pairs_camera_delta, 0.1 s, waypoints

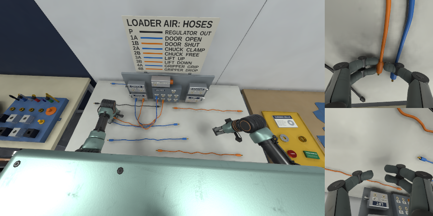R 358 132 688, -11 28 95, -90 37 -21, 22, tips 0 -20 129, 12 19 130, -12 19 130. L -379 78 862, -23 41 88, -35 81 -47, 11, tips 0 17 130, 12 -9 130, -12 -12 130. Base. Camera 787, 0 -50 -86

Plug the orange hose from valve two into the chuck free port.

R: position x=-1 y=+0 z=+0 rotation rx=+0.1 ry=+0.2 rz=-0.1 grip=+1 thumb thumb_x=+0 thumb_y=+0 thumb_z=+0 index index_x=+0 index_y=+0 index_z=+0 middle middle_x=+0 middle_y=+0 middle_z=+0 | L: position x=+0 y=+3 z=+1 rotation rx=-0.1 ry=+0.0 rz=+0.0 grip=-11 thumb thumb_x=+0 thumb_y=-20 thumb_z=-12 index index_x=+0 index_y=+12 index_z=-8 middle middle_x=+0 middle_y=+16 middle_z=-8 | base forward=+0 left=+0 turn_left=+0.0
